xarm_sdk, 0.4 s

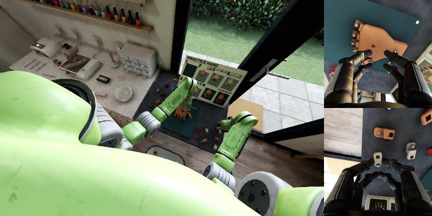R 446 -281 40, 13 3 -99, -21 98 0, 12, tips 19 -13 146, 18 14 145, -18 5 145, -18 -5 145. L 496 -5 68, 1 -14 -99, 98 22 -2, 26, tips 18 21 147, 18 -21 147, -18 -21 147, -18 21 147. Base. Camera 91 23 795, 41 17 -90, 38 -93 0
right.set_servo_cartesian([446.1, -281.0, 40.3, 179.9, 7.9, -168.0])
right.set_gripper_position(79)
right.move_thumb(18.5, -13.2, 145.8)
right.move_index(18.4, 14.4, 145.5)
right.move_middle(-18.4, 4.9, 145.3)
right.move_ring(-18.4, -4.9, 145.4)
left.set_servo_cartesian([495.8, -4.6, 68.0, -178.6, 8.1, 102.8])
left.set_gripper_position(178)
left.move_thumb(18.5, 21.0, 147.0)
left.move_index(18.4, -21.5, 147.0)
left.move_middle(-18.4, -21.1, 146.7)
left.move_ring(-18.4, 21.2, 146.6)
base.move(0.0, 0.0, 0.0)

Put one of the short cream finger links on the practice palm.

right.set_servo_cartesian([434.6, -178.5, 62.2, 180.0, 7.9, -127.4])
right.set_gripper_position(0)
right.move_thumb(18.5, 8.3, 134.4)
right.move_index(18.4, -16.0, 129.0)
right.move_middle(-18.4, -23.5, 127.6)
right.move_ring(-18.4, 23.8, 126.6)
left.set_servo_cartesian([528.5, 59.1, 65.8, -179.3, 8.3, 152.6])
left.set_gripper_position(179)
left.move_thumb(18.5, 21.1, 147.0)
left.move_index(18.4, -21.6, 147.0)
left.move_middle(-18.4, -21.0, 146.6)
left.move_ring(-18.4, 21.3, 146.5)
